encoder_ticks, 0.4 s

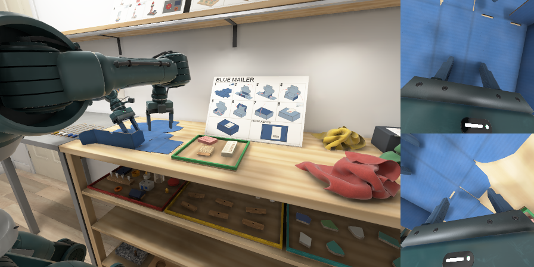R joints 91 16 -100 64 98 -77 -3, 568 -69 57, 1 9 -100, 77 -64 -5, 90. L joints 74 31 -85 72 104 -64 -56, 552 88 18, 0 -51 -86, -100 0 0, 60. Torso joints 353. Base. Camera -132 -590 321, 86 39 -34, 40 -91 -3
3078,2228,906,2776,3168,1172,2015,90,2896,2406,1081,2871,3226,1319,1406,60,353,0,0,2048

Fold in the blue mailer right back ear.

3072,2166,885,2664,3184,1159,2415,100,2885,2402,1072,2865,3217,1327,1404,60,354,0,0,2048
